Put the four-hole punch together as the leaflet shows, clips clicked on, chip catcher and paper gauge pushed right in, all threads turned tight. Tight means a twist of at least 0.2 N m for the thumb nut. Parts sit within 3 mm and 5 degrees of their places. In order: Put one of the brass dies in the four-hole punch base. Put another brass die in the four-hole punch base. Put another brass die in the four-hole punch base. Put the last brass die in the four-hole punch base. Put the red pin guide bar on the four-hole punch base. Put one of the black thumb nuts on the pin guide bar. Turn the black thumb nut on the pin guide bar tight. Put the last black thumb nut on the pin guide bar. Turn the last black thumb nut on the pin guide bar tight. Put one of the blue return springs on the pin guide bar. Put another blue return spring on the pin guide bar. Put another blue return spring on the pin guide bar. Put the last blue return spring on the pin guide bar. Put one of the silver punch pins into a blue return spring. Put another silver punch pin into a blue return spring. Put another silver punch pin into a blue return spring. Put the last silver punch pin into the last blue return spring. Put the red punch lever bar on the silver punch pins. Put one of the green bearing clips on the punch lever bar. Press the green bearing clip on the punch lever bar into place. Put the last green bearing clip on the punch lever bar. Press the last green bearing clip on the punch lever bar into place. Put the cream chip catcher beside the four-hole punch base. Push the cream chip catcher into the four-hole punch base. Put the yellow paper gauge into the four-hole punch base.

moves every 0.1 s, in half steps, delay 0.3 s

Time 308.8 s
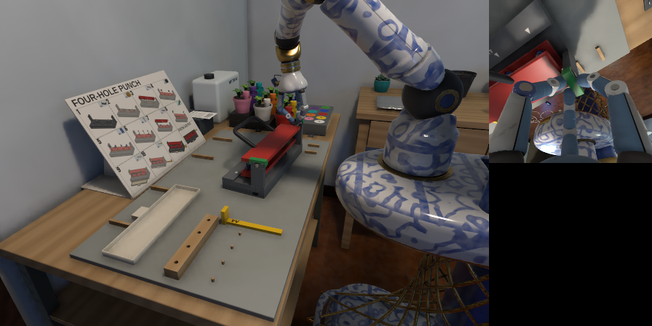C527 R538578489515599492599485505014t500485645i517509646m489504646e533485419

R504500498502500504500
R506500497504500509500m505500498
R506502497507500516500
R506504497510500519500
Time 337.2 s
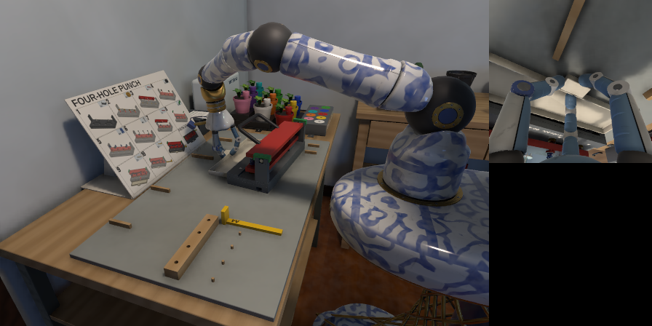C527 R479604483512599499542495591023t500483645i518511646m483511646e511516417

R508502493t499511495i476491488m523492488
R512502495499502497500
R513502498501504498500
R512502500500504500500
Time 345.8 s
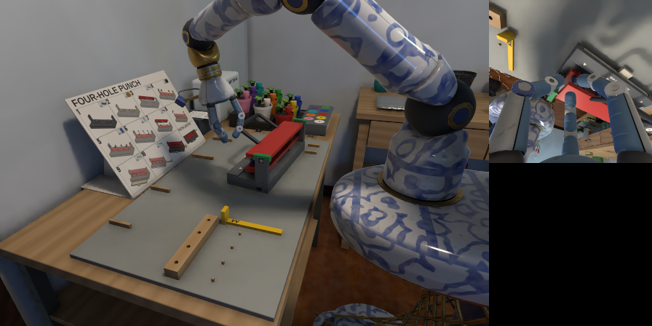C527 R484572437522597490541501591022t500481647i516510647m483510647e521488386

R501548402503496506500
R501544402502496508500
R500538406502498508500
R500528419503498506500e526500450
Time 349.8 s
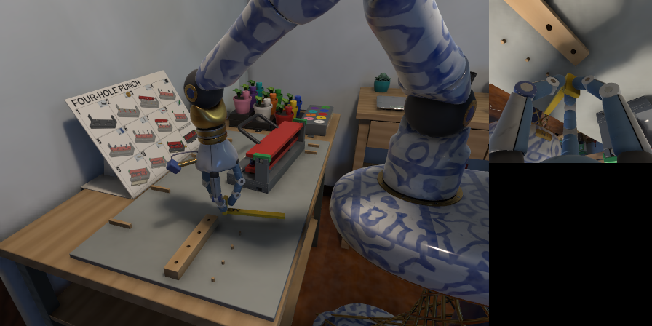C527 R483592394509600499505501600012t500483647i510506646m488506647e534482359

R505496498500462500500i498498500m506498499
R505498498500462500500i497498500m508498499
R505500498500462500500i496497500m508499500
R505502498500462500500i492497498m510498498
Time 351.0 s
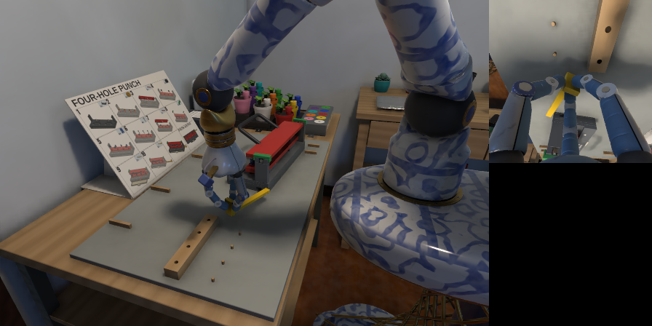C527 R486592393506600506430500571011t500482647i511504648m489505648e538477362

R503510499501478498500i492500496m511498495
Ri491497497m513497495
hold
hold
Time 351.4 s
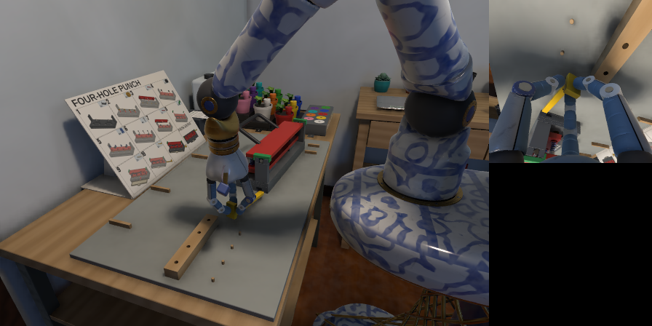C527 R487596392505599509412500548013t500483646i510508646m488507647e538477363

R501508507505492496500
R502514513509484492500i496496499m504499500
R504514514508486493500i494495498m505498499
R505508512i492494496m507498498
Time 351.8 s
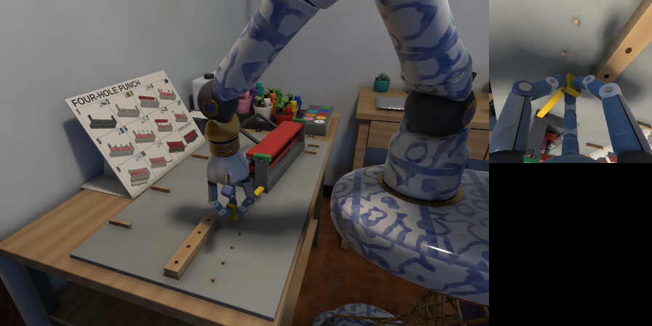C527 R487596392505599510411500546012t500483646i511507647m489506647e538477363

R503504511i489495495m510497496
R502504508i487497493m513497494
Rt500501500i486499493m514498493
hold
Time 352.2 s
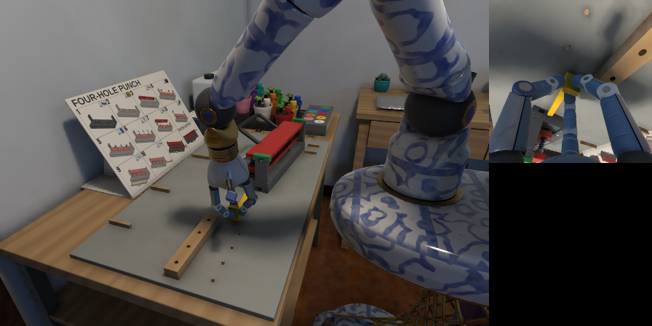C527 R488598395508598515408501539012t500482646i511504648m489505648e536479362

hold
R522502494i497503499m504501498
R538504489i495504499m506501497
R530502492t500502499i493505498m507501496
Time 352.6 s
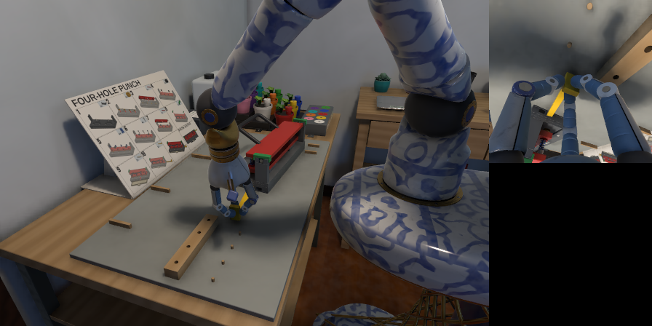C527 R488599396508598515408501539011t500482647i510503647m489505648e536480362

R512502500t500501500i491503497m509499495
R502502505t500499500i489502496m511497494
R503502506t500499500i487499494m513494493
R503502506
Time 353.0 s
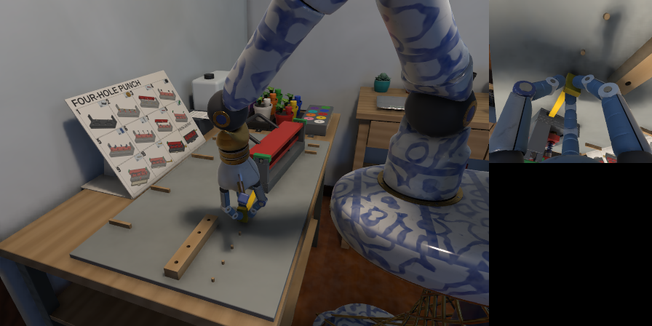C527 R493599394508599515408501539012t500483646i511506648m489507648e538478362

R504502509
R505500512i496499499m502498500
R507500513i495499499m502497500
R507500516m501496500
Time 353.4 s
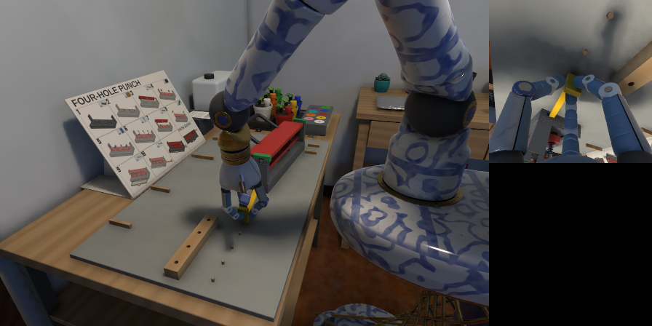C527 R494600395508599515408501539012t500483646i511506647m490507647e538478362

R509502517m501497500
R507502516i491500498m499500500
Rm499502500
hold
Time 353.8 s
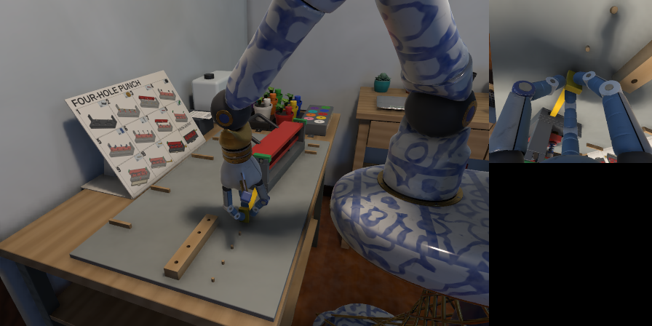C527 R494600396508599515408501539013t500483646i517504649m492504647e538477363

hold
R497504498
R492504486
R487500479i489501497
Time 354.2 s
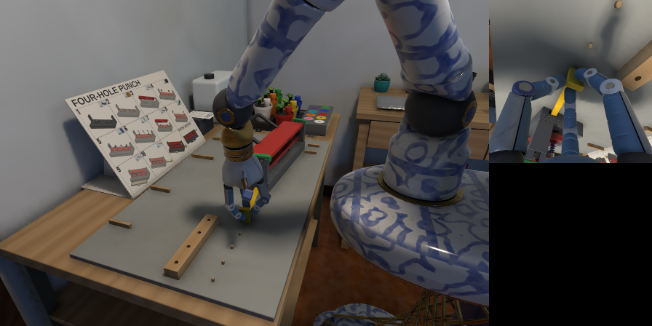C527 R495599397507599515408501539016t500483646i521503650m492504647e539476364

R486494476i494500498
R486490476i497499499m503500499
R490490481m508500497
R495494488i497499500m510499496
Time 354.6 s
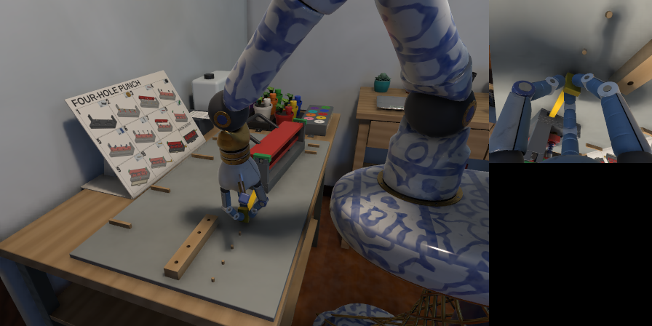C527 R493600394508598515408501539013t500483646i512504648m488505648e538478362

Ri496499499m512498494
Rm512497494
Rm511497494
R501500503498500499500m509496495
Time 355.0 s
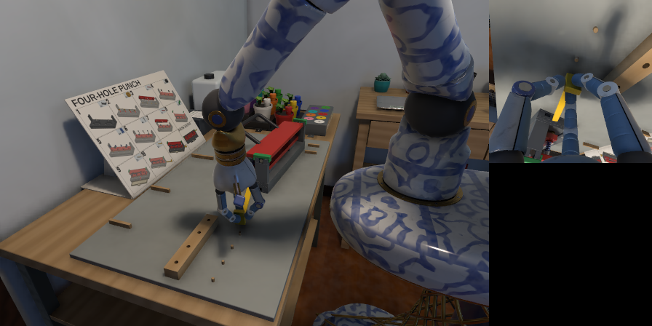C527 R491598390508598515408501539012t500483646i513503649m491506647e539478360

R502502505485500503500
R502504508472500505500
R502502508476500505500
R500502504
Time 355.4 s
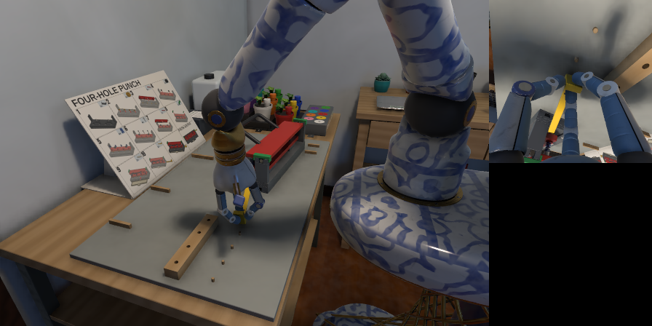C527 R491598390508599514408502539011t500483646i515503649m493505646e539478360

R498504499
R500506500
R500504500
R500504500
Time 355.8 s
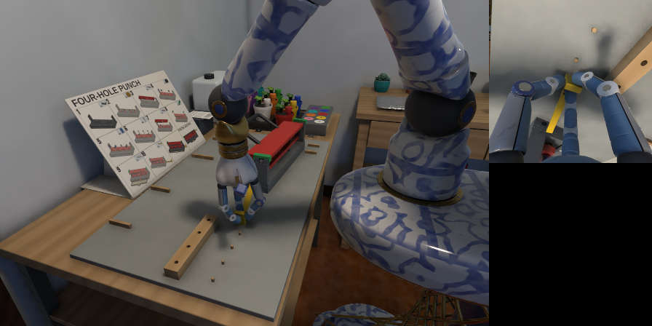C527 R491599391505600501408504538011t500483646i515502649m493504646e538475370

hold
R500502500
hold
hold
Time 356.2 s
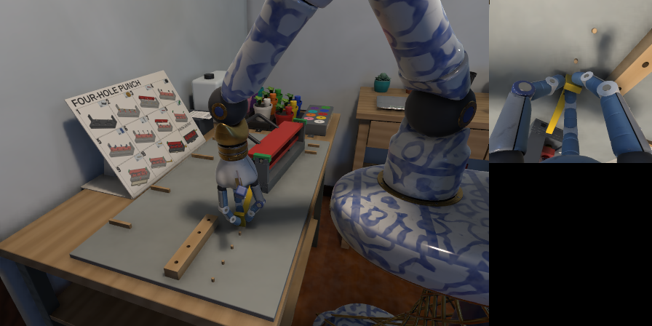C527 R491600391505600501408504538011t500482646i515502649m494504645e537476370

Ri497500499m499501501
Ri499500500m500500501
Rt500499500i501501500m499500500
Rt500498500i502501500m500501499
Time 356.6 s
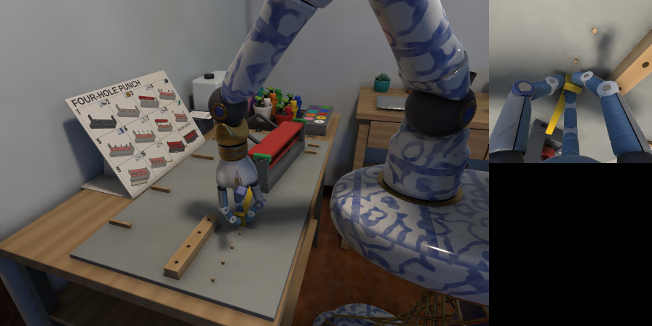C527 R491600391505600501408504538011t500482646i515502649m494504645e537476370

Rt500497500i502502500m499501499
Rt500496500i503502500m498502499
Rt500495500i505506499m492505500
Rt500498500i503506498m492505501
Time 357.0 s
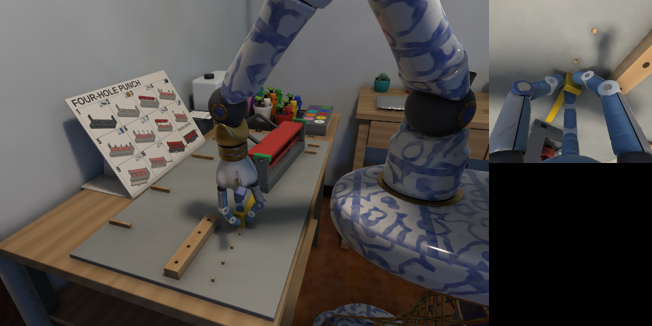C527 R491600391505600501408504538014t500481646i517503649m492504646e537476370

Rt500501500i501505498
Rt500503500i499503499m496502501
Rt500502500
Ri499501500
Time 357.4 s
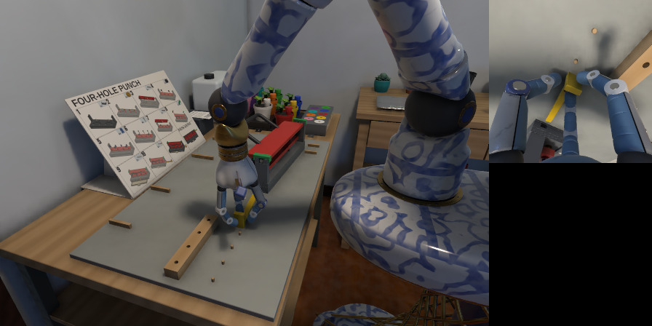C527 R491600391505600501408504538025t500477646i520508647m485509646e537476370

R500486500
R500464500i499500500e524486495
R501454498502494501500e532480493
R504462498506484501500
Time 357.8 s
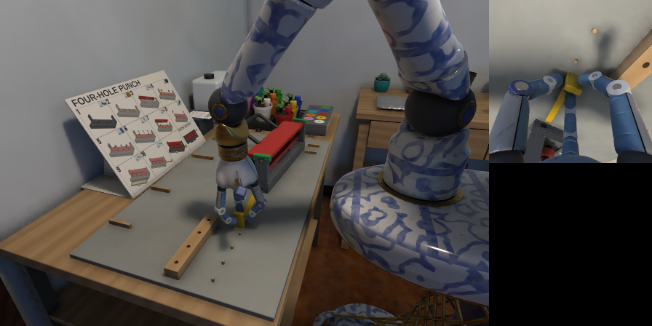C527 R491600391505600501408504538026t500479646i519510647m483510646e537476370

R505474496511476501500
R505480496512472502500
R505488496509476500500
R502494497504488500500
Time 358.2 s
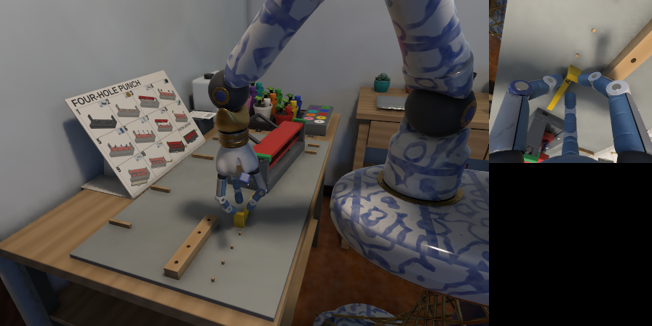C527 R492591391504600506404502529025t500479646i518510647m482510646e544471368

R500500500
R500500500
hold
R498500499500508500500t500502499i497498498m502499499
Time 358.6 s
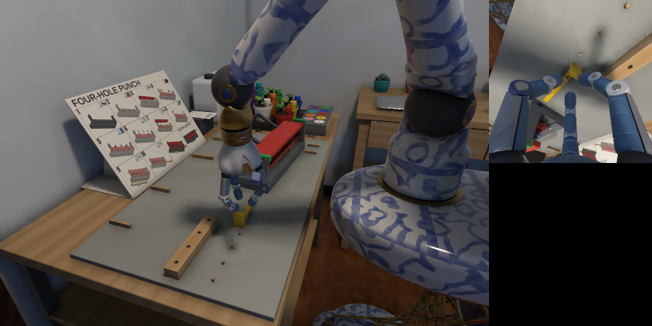C527 R492589390502599510402500519025t500479646i518510647m482510646e546470367

R497500501500520500500t500508497i489494495m510495496
R496502500500524500500t500502499i496498498m503499499
Rt500508497i489494495m511494495
R500500500t500497502i505503503m495502503
Rm495503503
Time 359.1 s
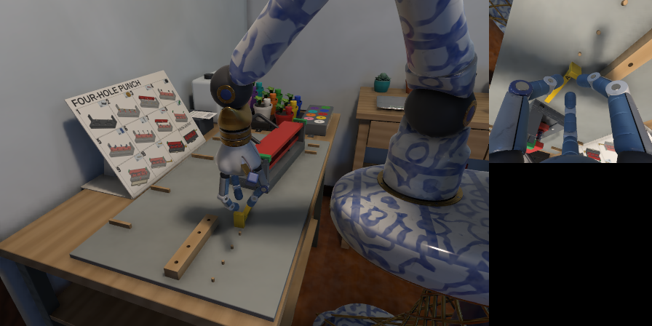C527 R492590390503599510404500528014t500484645i513507644m487507644e546471366

hold
R500510500
R500526500
R500536500500502500500
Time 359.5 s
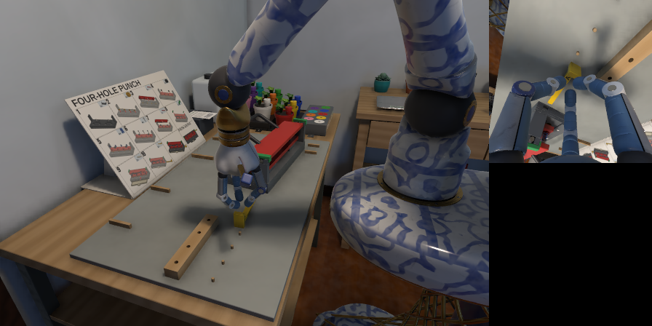C527 R492590390504599510405500531016t500483646i513507645m487508646e545471366

R500536500
R502530501
R502522501
R502516501
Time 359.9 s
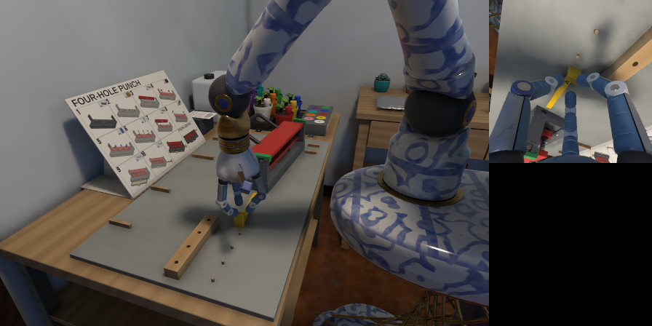C527 R492594390504599510405501532021t500481647i516509647m484509647e542473365

hold
hold
hold
Rt500502500i494497500m506496500
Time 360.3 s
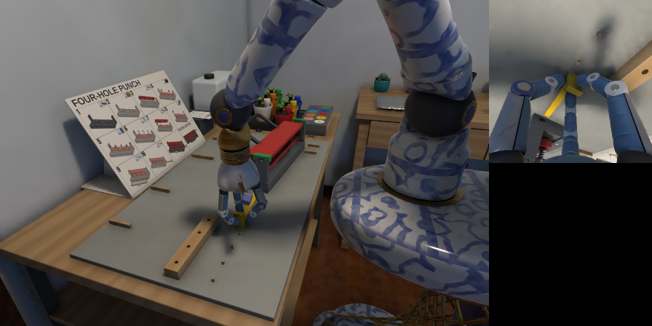C527 R492600390504599510405500532021t500481647i516509647m484509647e539476365

hold
Ri493496500m507496500
hold
Ri493497499m506497499
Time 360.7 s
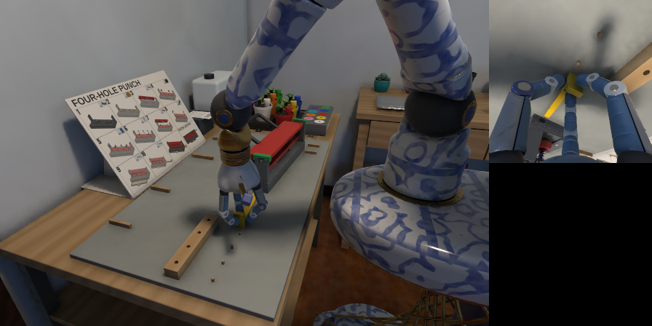C527 R492600390504599510405500532018t500482647i514508647m486508647e539476365

Ri491496498m509497497
Ri489496497m511496496
Ri488496495m513496494
Ri487498494m514497493
Ri489500495m515500493
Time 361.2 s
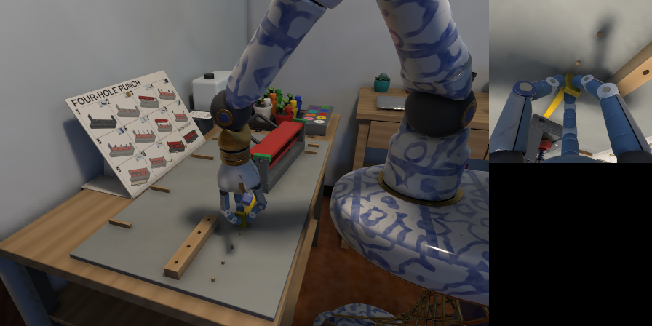C527 R492600390504599510405500532011t500483647i511505648m489505648e539476365

hold
hold
R496482500500502500500i497501498m502500499
R489468503500508500500i496502497m503500497
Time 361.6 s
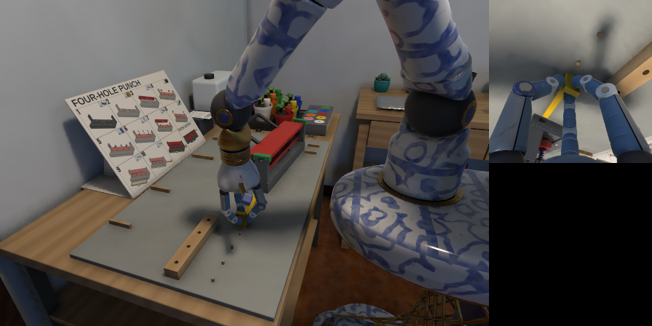C527 R492600390504599510405500532011t500483647i511504648m490504648e539476365

R477476508500520500500i495503497m504501497
R468494512501530498500i493502496m506500496
R476502510501522498500i490500496m509500496
R491500504i488497495m512498495
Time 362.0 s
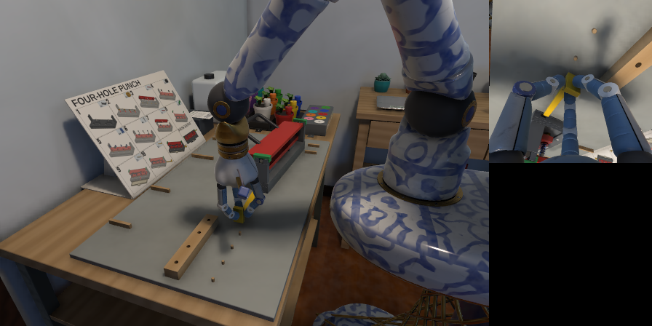C527 R490595391504599509408500538012t500483647i511506647m489506647e540475365

hold
hold
R504506505500492500500i498497500m503499500
R507512511501484498500i496496499m506498499
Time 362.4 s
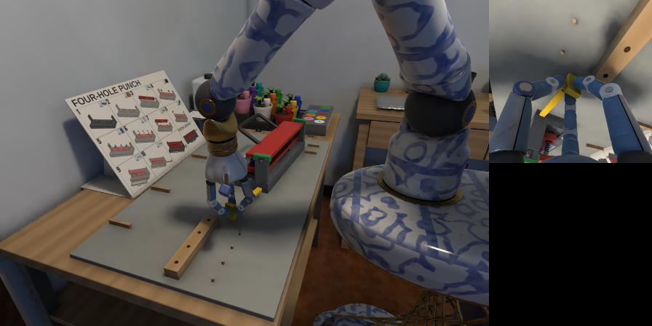C527 R487596392506599509412501547012t500483647i510507647m489506647e537477364

R508512514i494494498m508497498
R507508513500496500500i491495497m511497497
R504504509i489496495m513497495
R501502507i486499493m514497493
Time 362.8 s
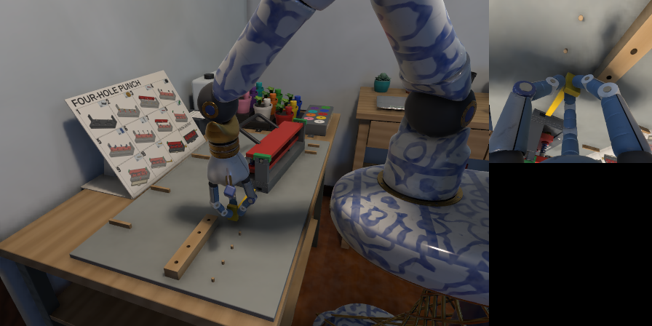C527 R488597394506599510409501541012t500483647i511505648m489505648e537477365

R500502504
R501500503
Ri496503499m502501498
Ri494504498m502502498
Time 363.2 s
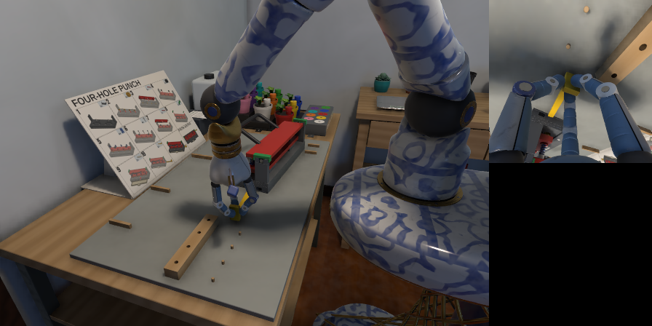C527 R488598396506599510409501540011t500482647i511503648m490504648e536477366

Rt500501499i492505496m502503497
Ri491504496m505502497
Ri490501495m510500495
R498500499501508498500t500499501i490497496m513497495
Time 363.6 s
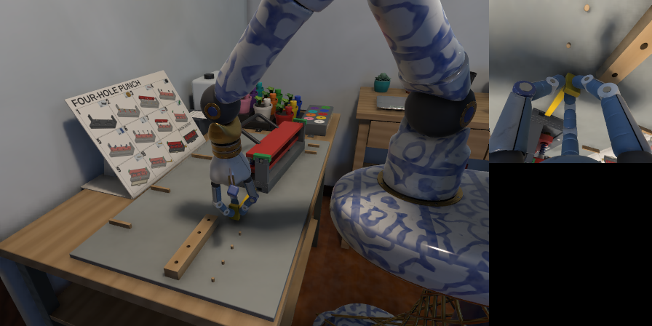C527 R488598396506599510409501540013t500483647i510506648m488506648e536477366

R496498500503516499500e495510484
R494498499503520499500
R497498498503520499500
R499498502
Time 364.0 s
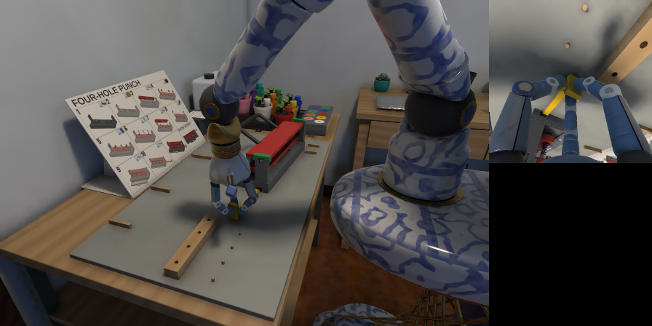C527 R488598396507599510410502544013t500483646i509508647m488508647e536478366

hold
R501500503
hold
hold
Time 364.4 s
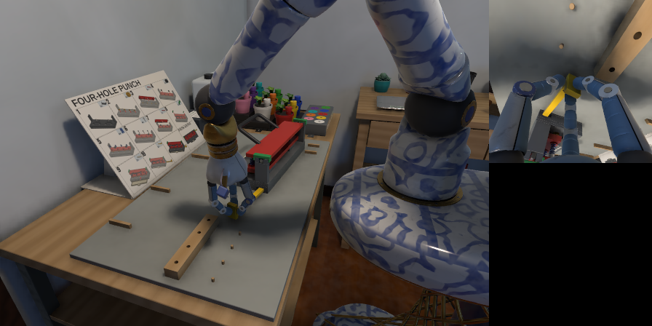C527 R487598396508599511415501553013t500482647i509507647m488507647e535479363

R500500500
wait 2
R502500497500492500500
R504498493500484500500
R505498496500486500500
R503500499
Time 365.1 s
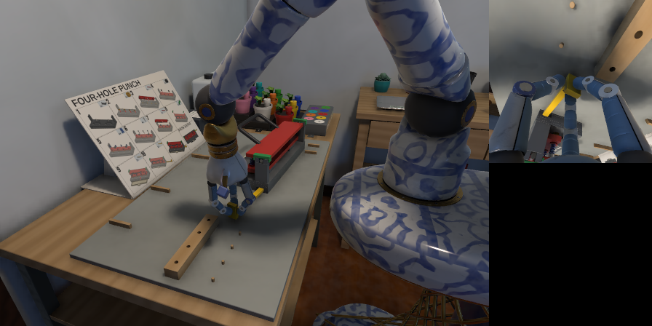C527 R487598396508599511415501553013t500482647i509507647m488507647e535479364

hold
R501500503
R501500503
hold
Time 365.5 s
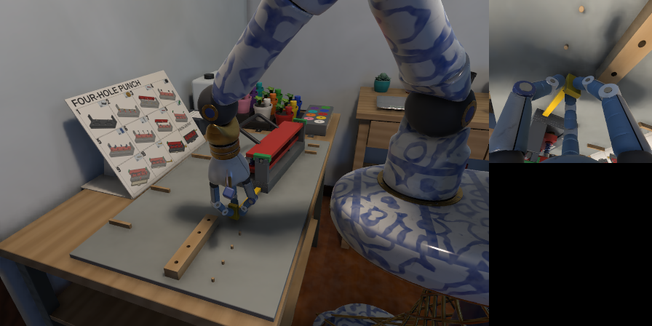C527 R488598395507599511411501546013t500482647i510507647m488507647e536478364

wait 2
R500500500
R500502500
R501504503
R502502505
